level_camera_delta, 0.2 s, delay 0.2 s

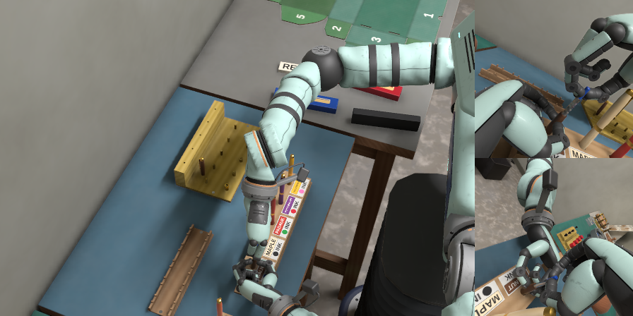R 31 1039 602, -10 99 -4, -11 -5 -99, 0, tips 14 32 90, 16 45 92, 6 37 57. L 28 1084 607, 0 23 97, 100 -2 0, 0, tips 15 -29 90, 16 -47 92, 6 -38 54. Base. Camera 1999, 0 78 62, 100 0 0

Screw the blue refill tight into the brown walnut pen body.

R500500503496538498500t503514491i503485489m500500497 L500500501500500500499t500498499i501504498m500500500 B500500500
